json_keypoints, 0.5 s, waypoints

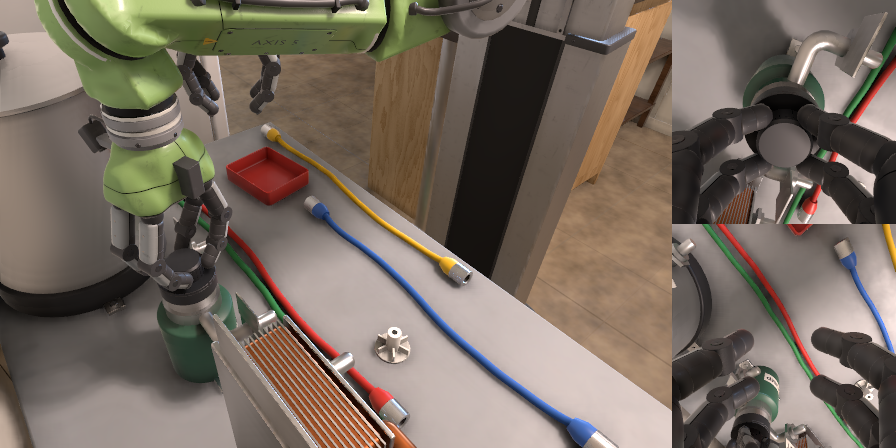R 482 -93 1012, 0 0 -100, -80 60 0, 37, tips 18 -27 147, 18 26 147, -18 26 147, -18 -26 147. L 640 23 922, 0 0 -100, -97 -24 0, 15, tips 19 16 146, 18 -16 146, -18 -16 146, -18 17 146. Base. Camera 776 389 1275, -53 -55 -65, -72 69 1
{"right": {"points": [482.2, -93.3, 1131.8, 504.7, -110.2, 1011.7, 459.2, -76.4, 1011.8], "thumb": [18.4, -26.8, 146.6], "index": [18.4, 25.9, 146.7], "middle": [-18.4, 25.9, 146.7], "ring": [-18.4, -25.9, 146.7]}, "left": {"points": [639.9, 23.6, 1041.6, 622.4, 19.2, 921.6, 656.8, 27.8, 921.6], "thumb": [18.9, 15.8, 145.8], "index": [18.4, -15.6, 145.8], "middle": [-18.4, -15.7, 146.0], "ring": [-18.4, 16.7, 145.7]}, "base": [0.0, 0.0, 0.000]}

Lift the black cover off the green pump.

{"right": {"points": [482.9, -93.2, 1131.2, 505.5, -110.2, 1011.2, 459.7, -76.2, 1011.3], "index": [18.4, 26.2, 146.7], "middle": [-18.4, 26.2, 146.7], "ring": [-18.4, -26.2, 146.7]}, "left": {"points": [631.9, 40.8, 1082.6, 621.8, 38.5, 962.6, 641.4, 43.0, 962.6], "thumb": [18.9, 5.8, 141.8], "index": [18.4, -1.1, 139.8], "middle": [-18.4, -1.2, 140.0], "ring": [-18.4, 2.1, 140.5]}, "base": [-0.1, 0.1, 0.000]}
